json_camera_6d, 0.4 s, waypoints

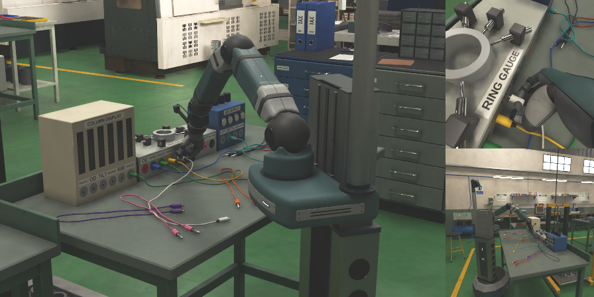R -146 44 2454, -59 80 11, 53 28 80, 2, tips 18 34 106, 20 56 108, 6 46 63. Base. Camera 767, 0 -96 -28
{"arm": {"position": [-0.146, 0.044, 2.454], "rotation": [-0.609, -0.533, 0.588, 0.532, 0.277, 0.801], "gripper": 0.002, "thumb": [0.018, 0.034, 0.106], "index": [0.020, 0.056, 0.108], "middle": [0.006, 0.046, 0.063]}, "base": [0.000, 0.000, 0.000]}

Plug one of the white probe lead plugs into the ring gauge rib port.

{"arm": {"position": [-0.152, 0.043, 2.458], "rotation": [-0.609, -0.535, 0.586, 0.530, 0.274, 0.802], "gripper": 0.000, "thumb": [0.022, 0.053, 0.094], "index": [0.023, 0.037, 0.093], "middle": [0.006, 0.046, 0.063]}, "base": [0.000, 0.000, 0.000]}
